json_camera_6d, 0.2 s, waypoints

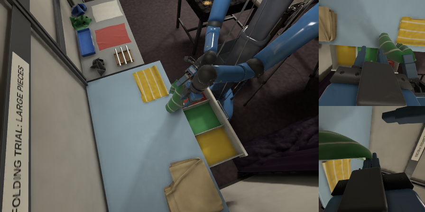R 107 -123 863, -75 63 18, -24 -1 -97, 6. L 134 -23 791, -25 46 85, -25 -88 40, 36. Base. Camera 1826, -4 -41 -91
{"right": {"position": [0.107, -0.123, 0.863], "rotation": [0.610, 0.775, -0.164, -0.245, -0.013, -0.970], "gripper": 0.006}, "left": {"position": [0.134, -0.023, 0.791], "rotation": [-0.934, 0.115, -0.339, -0.255, -0.880, 0.402], "gripper": 0.036}, "base": [0.000, 0.000, 0.000]}

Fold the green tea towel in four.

{"right": {"position": [0.105, -0.132, 0.854], "rotation": [0.625, 0.779, -0.048, -0.197, 0.097, -0.976], "gripper": 0.000}, "left": {"position": [0.145, -0.012, 0.784], "rotation": [-0.923, 0.062, -0.379, -0.224, -0.888, 0.401], "gripper": 0.040}, "base": [0.000, 0.000, 0.000]}
